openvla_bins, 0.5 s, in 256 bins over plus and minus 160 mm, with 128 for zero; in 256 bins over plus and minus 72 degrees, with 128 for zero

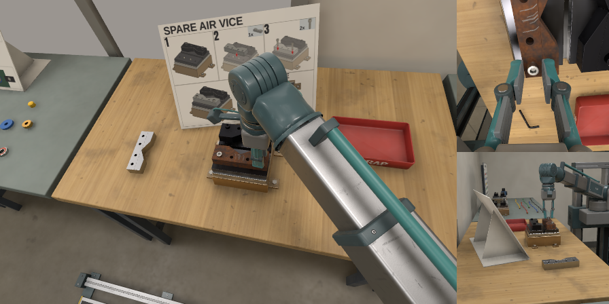R 73 11 588, 12 53 84, 30 -83 47, 21. Base. Camera 638, -12 -52 -84

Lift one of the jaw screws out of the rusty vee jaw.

128 128 128 123 106 93 0 128 128 128
